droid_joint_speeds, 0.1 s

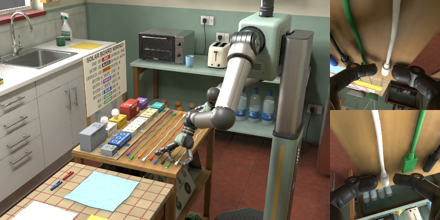R joints 11 32 -62 108 -7 -104 64, 367 -196 5, 23 -47 -85, 97 10 21, 19, tips 0 -19 127, 23 103 129, 0 18 131, -23 103 129. L joints -8 51 -47 115 12 -96 52, 310 383 5, 10 57 -81, -98 -10 -20, 18, tips 0 18 127, 23 -103 129, 0 -18 131, -23 -103 129. Torso joints 852. Base. Camera -406 1880 947, 43 -82 -37, -89 -46 1

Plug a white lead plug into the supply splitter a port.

[-0.01, 0.01, 0.02, 0.00, 0.00, 0.01, -0.02, 0.83, 0.000, -0.006, 0.014, 0.000, 0.000, 0.000, 0.000, 0.000, 0.000, 0.000, 0.000, 0.000, 0.00, 0.00, 0.00, 0.00, 0.00, 0.00, 0.00, 0.83, 0.000, 0.013, 0.010, 0.000, 0.000, 0.000, 0.000, 0.000, 0.000, 0.000, 0.000, 0.000, -0.001, 0.000, 0.000, 0.00]
